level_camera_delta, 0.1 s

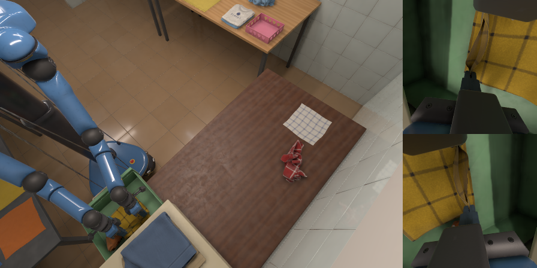R -511 1171 -14, 30 92 -26, 64 -40 -65, 2. L -413 1170 81, 26 91 -32, -64 41 65, 2. Base. Camera 1232, -8 90 42, 100 8 0

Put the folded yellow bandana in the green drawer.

R502506497500500500501 L503506498500500500502 B500500500
